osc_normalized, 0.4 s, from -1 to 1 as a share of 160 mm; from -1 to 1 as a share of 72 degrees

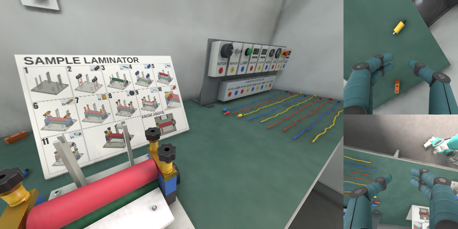R 385 -383 230, 1 0 -100, -71 70 0, 34, tips 0 -26 145, 12 25 147, -12 25 147. L 400 588 84, -1 0 -100, 23 97 0, 29, tips 0 24 145, 12 -22 147, -12 -22 146. Base. Head 0 26. Camera 202 1 265, 90 0 -44, 0 -100 0

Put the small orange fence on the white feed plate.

[0.000, 0.000, 0.000, 0.000, 0.000, 0.000, 0.46, 0.000, 0.000, 0.000, 0.000, 0.000, 0.000, 0.000, 0.000, 0.000, 0.000, 0.000, 0.000, 0.000, 0.000, 0.000, 0.54, 0.000, 0.000, 0.000, 0.000, 0.000, 0.000, 0.000, 0.000, 0.000, 0.194, -0.015, -0.061, 0.000, 0.000]
